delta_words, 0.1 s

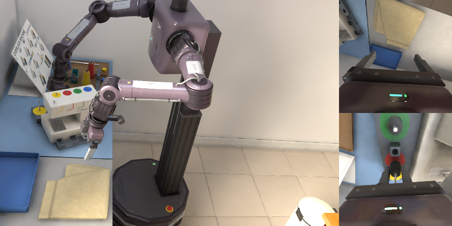R -399 1193 1504, -16 98 -13, 60 0 -80, 30. L -140 962 980, -26 97 3, 27 11 -96, 110. Base. Camera 1282, 11 61 79, 98 -18 0

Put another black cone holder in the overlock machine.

R down 18 tipaway 0 close 30 L right 0 B500500500
